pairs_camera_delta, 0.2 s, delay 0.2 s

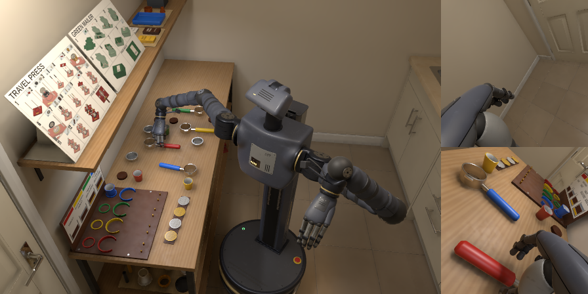R -341 -33 2148, 1 75 66, -15 66 -74, 54, tips 15 12 124, 24 80 125, 6 81 125, -10 41 66, -22 39 59. L 282 260 1146, 1 75 66, 59 -54 60, 96, tips 15 12 123, 21 -106 124, 4 -106 125, -13 -107 122, -28 -104 102. Base. Camera 1440, -1 -75 -66

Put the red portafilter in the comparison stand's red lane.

R: position x=+0 y=+22 z=+19 rotation rx=+0.1 ry=+0.0 rz=+0.0 grip=-9 thumb thumb_x=+0 thumb_y=+8 thumb_z=+0 index index_x=+0 index_y=-5 index_z=+0 middle middle_x=+0 middle_y=-4 middle_z=+0 ring ring_x=+0 ring_y=+0 ring_z=+0 little little_x=+0 little_y=+0 little_z=+0 | L: position x=+0 y=+0 z=+0 | base forward=+0 left=+0 turn_left=+0.0
